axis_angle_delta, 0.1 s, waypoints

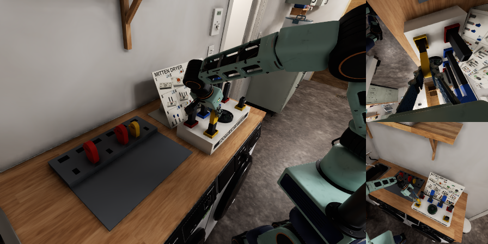R 407 277 197, 37 -55 -75, 82 57 -1, 21. Base. Camera -175 634 604, 76 -29 -58, -29 -95 9

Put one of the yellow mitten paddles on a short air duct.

position: 0.0 -0.1 -0.1; rotation: 0.10 0.98 0.15 0.3; gripper: 3.3
base: 0.1 0.0 0.0
